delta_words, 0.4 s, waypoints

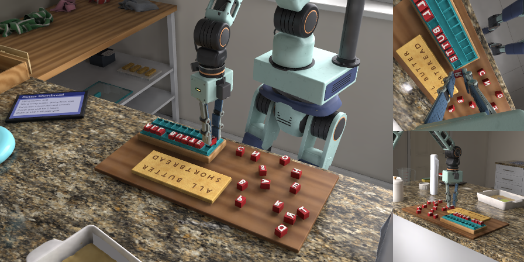R 28 686 1025, 0 100 0, 71 0 70, 23. Base. Camera 785, -1 55 83, 100 2 0

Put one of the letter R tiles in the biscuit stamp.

R left 13 down 8 away 14 ccw 14 close 6 B501500500
